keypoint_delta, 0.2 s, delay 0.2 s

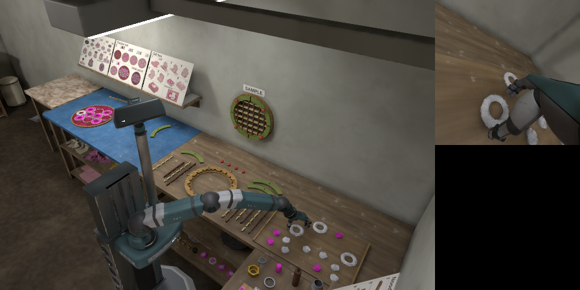R 412 1347 1102, 0 100 0, 99 0 15, 80, tips 15 -1 124, 24 95 125, 7 94 125. Base. Camera 1393, -1 59 81, 100 1 0

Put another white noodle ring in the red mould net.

R501522505505500501496500500t500500500i500501500m500500500 B500500500
